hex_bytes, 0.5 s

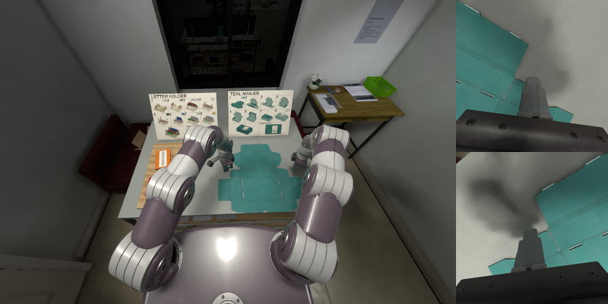R 383 808 496, -1 100 -1, -30 -1 -95, 0. L -14 807 487, 0 100 0, -37 0 93, 0. Base. Camera 863, 0 80 60, 100 0 0

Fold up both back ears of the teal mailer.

80F7FC9EF800800800FFF80180B9FE7F0801801FFF800800800
